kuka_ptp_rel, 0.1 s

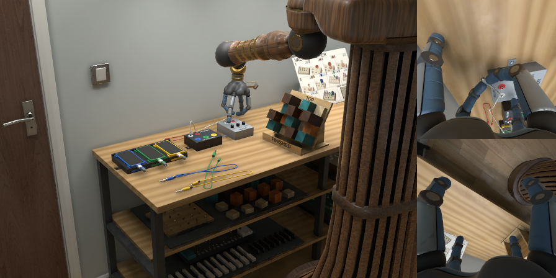R joints 100 83 -88 134 86 -96 -57, 412 -497 283, 0 0 -100, 0 100 0, 195, tips 0 -110 179, 109 0 179, 0 109 179, -109 0 179. L joints 19 74 -98 54 81 -82 86, 813 156 54, -11 9 -99, -66 -75 0, 4, tips 0 11 161, 121 0 175, 0 -12 161, -115 0 177. Torso joints 404. Base. Camera -1331 1166 938, 85 -34 -39, -38 -93 -1

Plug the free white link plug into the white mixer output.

L: PTP_REL {A1 -0.19, A2 -0.27, A3 0.09, A4 -0.51, A5 -0.04, A6 0.16, A7 -0.08}
L: GRIP(0.0)
